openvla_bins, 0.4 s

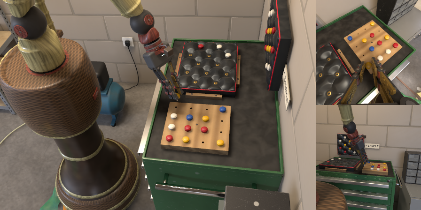R 65 -49 1155, 42 82 38, -73 56 -39, 22. Camera 899, -11 -66 -74

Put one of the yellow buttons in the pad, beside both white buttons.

161 76 159 126 111 109 0
